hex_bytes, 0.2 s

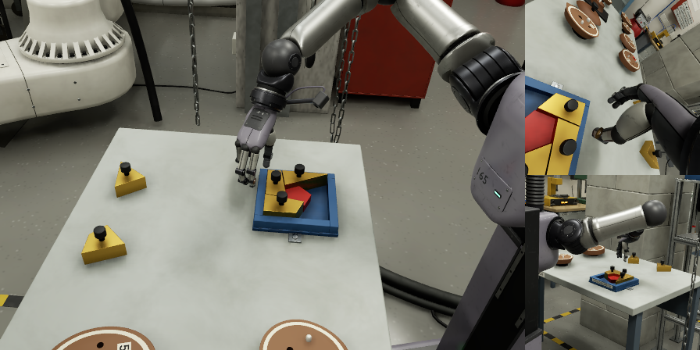R 11 535 669, 2 100 -1, -51 0 -86, 49, tips 13 9 104, 20 70 105, 6 71 105, -8 34 55. Base. Camera 637, 2 63 78, 100 -4 0

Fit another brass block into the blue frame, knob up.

62B8AB7FC7FB8109BA67B800800800800800800800800800800800800800800800
